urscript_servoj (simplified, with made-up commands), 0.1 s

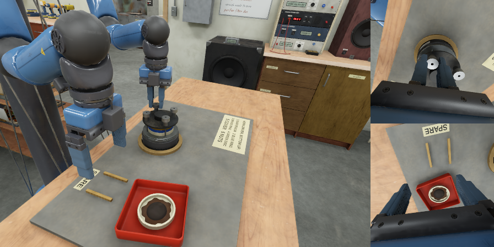R joints 25 10 103 0 -113 -16, 451 -386 1005, 0 0 -100, 16 99 0, 94. L joints -38 23 81 0 -104 -44, 467 -89 987, 0 0 -100, 99 14 0, 23. Torso joints 825. Base. Camera 655 -673 1287, -12 84 -52, 98 18 7
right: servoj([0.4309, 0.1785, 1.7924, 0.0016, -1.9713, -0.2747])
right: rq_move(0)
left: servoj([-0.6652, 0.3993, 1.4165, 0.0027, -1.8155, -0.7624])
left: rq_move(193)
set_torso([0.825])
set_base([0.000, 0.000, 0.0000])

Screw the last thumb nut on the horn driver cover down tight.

left: servoj([-0.6653, 0.4012, 1.4153, 0.0025, -1.8178, -1.2684])
left: rq_move(255)
set_base([0.000, 0.000, 0.0002])
